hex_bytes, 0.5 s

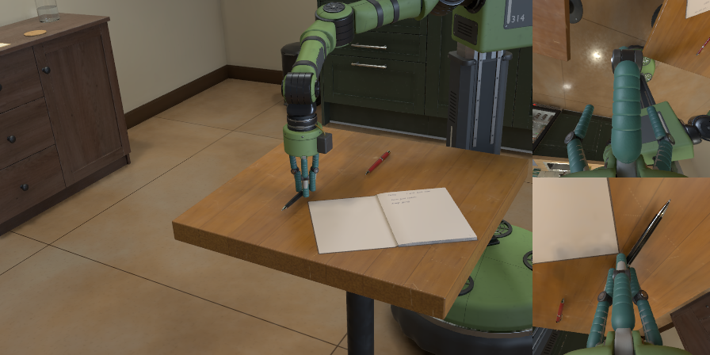R 38 652 1262, 0 100 0, -89 0 -46, 21. L 681 220 1274, 0 100 0, -98 0 -22, 102. Camera 679, -3 44 90, 100 8 0

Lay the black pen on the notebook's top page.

B944A96FC80E7F7664FEE800801800800800800000
